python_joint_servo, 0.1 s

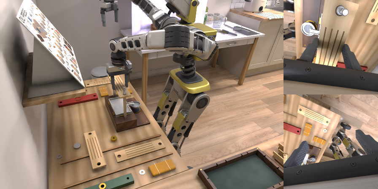R joints 151 66 -124 103 -63 108 -93, 360 -350 1192, 0 0 -100, -79 -61 0, 110. L joints 118 30 -121 101 -68 71 -28, 439 124 1012, 0 0 -100, 100 2 0, 55. Torso joints 438. Base. Camera 650 957 1539, -30 -77 -56, -94 35 2
right.servo_j([2.634, 1.154, -2.160, 1.802, -1.100, 1.881, -1.629])
right.gripper.move(0.110)
left.servo_j([2.058, 0.523, -2.107, 1.768, -1.192, 1.239, -0.488])
left.gripper.move(0.055)
torso.move(0.438)
base.move(0.000, 0.000, 0.000)

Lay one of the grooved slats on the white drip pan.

left.servo_j([1.996, 0.514, -2.136, 1.774, -1.251, 1.177, -0.464])
left.gripper.move(0.046)
